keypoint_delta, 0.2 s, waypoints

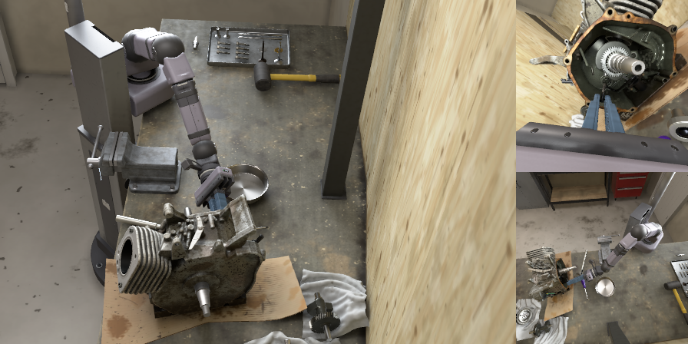R -32 1387 1106, 24 11 -96, -53 85 -3, 13. Camera 1504, 3 72 69, 100 -4 0

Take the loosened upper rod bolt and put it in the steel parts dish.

R518468539478515496485509501
